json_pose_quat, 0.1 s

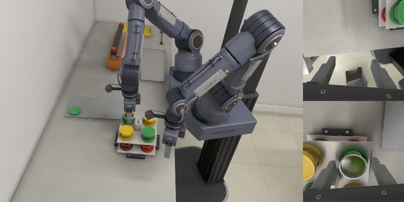R 403 61 112, 0 0 -100, -17 -99 0, 66. L 303 321 182, 0 0 -100, -47 -88 0, 66. Base. Camera 587 934 962, -23 -73 -65, -97 24 8
{"right": {"position": [0.403, 0.061, 0.112], "rotation": [0.002, -0.996, 0.086, 0.000], "gripper": 0.066}, "left": {"position": [0.303, 0.321, 0.182], "rotation": [0.001, 0.970, -0.244, -0.001], "gripper": 0.066}, "base": [0.000, 0.000, 0.000]}

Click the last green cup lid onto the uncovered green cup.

{"right": {"position": [0.403, 0.061, 0.117]}}
